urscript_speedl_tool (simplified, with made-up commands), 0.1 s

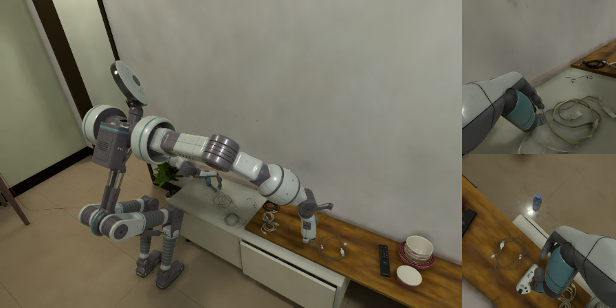R 304 1123 979, 33 70 64, -26 71 -65, 11, tips 24 36 134, 26 81 135, 9 54 93. L -206 1290 1523, 32 93 -20, -81 16 -57, 12, tips 22 -41 153, 30 -72 156, 5 -76 156. Camera 1769, -5 56 83, 100 9 0

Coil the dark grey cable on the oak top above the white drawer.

right: speedl(in_tool([0.000, 0.000, 0.000, 0.00, 0.00, 0.00]), a=5)
right: rq_move(232)
right: set_thumb([0.000, 0.000, 0.000])
right: set_index([0.000, 0.000, 0.000])
right: set_middle([0.000, 0.000, 0.000])
left: speedl(in_tool([0.000, 0.000, 0.000, 0.00, 0.00, 0.00]), a=5)
left: rq_move(154)
left: set_thumb([0.000, 0.000, 0.000])
left: set_index([0.000, 0.000, 0.000])
left: set_middle([0.002, -0.041, 0.002])
